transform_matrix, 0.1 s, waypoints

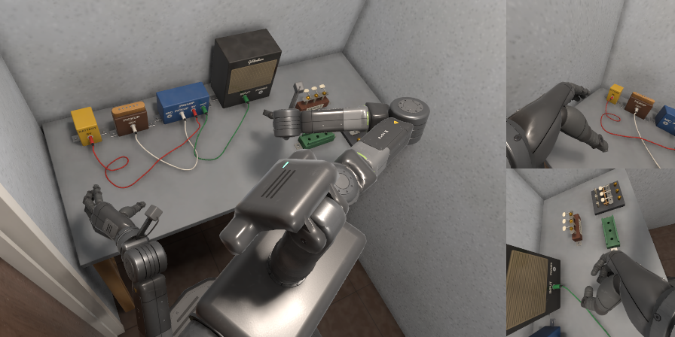R 299 -495 952, 77 -24 -59, -59 -62 -52, 13, tips 17 27 106, 17 67 107, 7 43 74, -10 40 66, -21 39 60. L 422 14 977, 49 -63 -60, -87 -44 -23, 96, tips 15 12 123, 21 -106 124, 4 -106 125, -13 -107 122, -28 -104 102. Base. Camera 13 231 1854, 20 -50 -85, -79 -59 16
right matrix: 0.242 -0.587 0.773 0.299 -0.747 -0.621 -0.238 -0.495 0.619 -0.520 -0.589 0.952; gripper: 0.013; thumb: 0.017 0.027 0.106; index: 0.017 0.067 0.107; middle: 0.007 0.043 0.074; ring: -0.010 0.040 0.066; little: -0.021 0.039 0.060
left matrix: 0.120 -0.866 0.485 0.422 -0.636 -0.442 -0.632 0.014 0.762 -0.233 -0.604 0.977; gripper: 0.096; thumb: 0.015 0.012 0.123; index: 0.021 -0.106 0.124; middle: 0.004 -0.106 0.125; ring: -0.013 -0.107 0.122; little: -0.028 -0.104 0.102
base: 0.000 0.000 0.000

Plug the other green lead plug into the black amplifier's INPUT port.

done
